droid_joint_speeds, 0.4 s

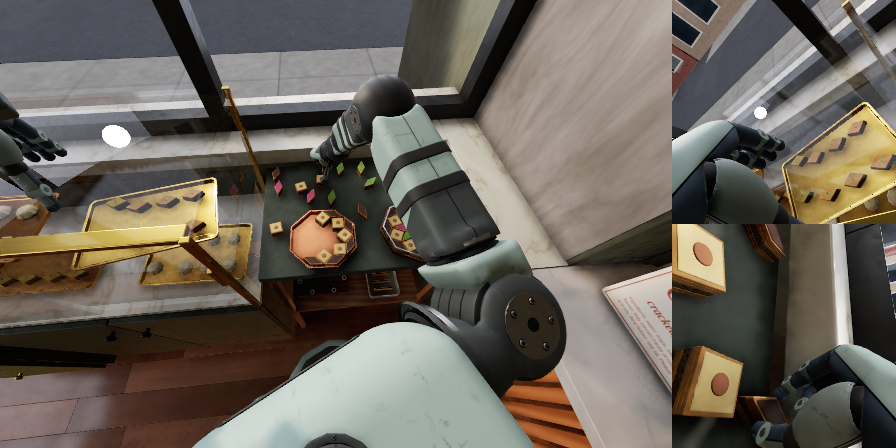R joints 111 7 -7 75 -6 8 -35, 660 -305 17, 15 -35 -92, 93 37 1, 12, tips 13 23 105, 13 58 105, 5 37 62, -8 34 55. L joints 163 30 54 105 66 -26 -19, 471 166 393, 0 0 -100, -100 0 0, 81, tips 13 10 103, 18 -89 104, 3 -89 105, -11 -90 102. Torso joints 837. Base. Head -30 58. Camera 115 -35 615, 46 -26 -85, -50 -87 0

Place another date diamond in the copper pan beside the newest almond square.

[0.05, -0.01, 0.00, 0.03, 0.00, -0.02, 0.00, 0.91, 0.000, 0.005, -0.002, 0.000, -0.005, -0.002, 0.000, 0.000, -0.004, 0.000, 0.000, -0.004, 0.00, 0.00, 0.00, 0.00, 0.00, 0.00, 0.00, 0.00, 0.000, 0.000, 0.000, 0.000, 0.000, 0.000, 0.000, 0.000, 0.000, 0.000, 0.000, 0.000, 0.000, 0.000, 0.000, 0.000, 0.00, 0.00]
